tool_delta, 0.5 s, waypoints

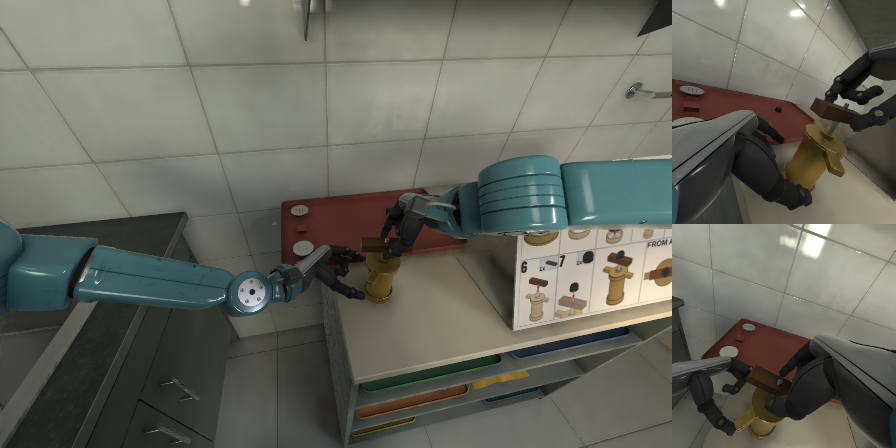R 92 305 311, -40 92 4, 4 -3 100, 21, tips 15 22 124, 15 73 126, 7 43 73. L 47 399 313, 90 42 -6, -7 1 -100, 52, tips 15 -1 124, 15 -93 125, 6 -43 74. Base. Head -10 40. Camera 455, 0 64 77, 100 0 0

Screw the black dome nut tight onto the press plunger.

R503551460485496518501t500500500i500500500m500500501 L500500500500500500501t500500500i500500500m500500500
